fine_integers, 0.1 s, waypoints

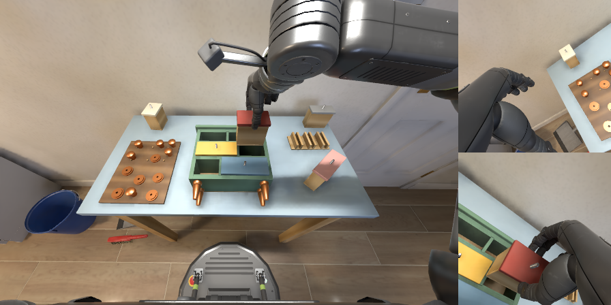R 437 -60 221, 1 0 -100, 100 0 1, 47, tips 15 14 125, 24 76 125, 6 76 125, -10 42 56, -22 42 51. L 328 419 367, 0 0 -100, -100 0 0, 96, tips 15 12 123, 21 -106 124, 4 -106 125, -13 -107 122, -28 -104 102. Base. Head 0 46. Camera 131 1 470, 60 0 -80, 0 -100 0
43656,-6010,22123,22144,22241,125,4659,1516,1420,12453,2356,7586,12516,641,7570,12546,-1012,4246,5604,-2202,4205,5095,32793,41885,36735,22194,-22202,26,9600,1506,1196,12310,2111,-10563,12425,395,-10616,12531,-1256,-10692,12153,-2815,-10436,10223,0,0,0,10,8004

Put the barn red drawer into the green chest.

42965,-6972,19627,22300,22170,44,3162,1622,3636,12051,2266,6534,12333,601,6314,12223,-1023,4266,5592,-2149,4164,5121,32840,41937,36708,22201,-22207,16,9600,1504,1195,12310,2112,-10563,12425,395,-10616,12531,-1257,-10692,12153,-2815,-10436,10223,-15,-26,-2,59,7989
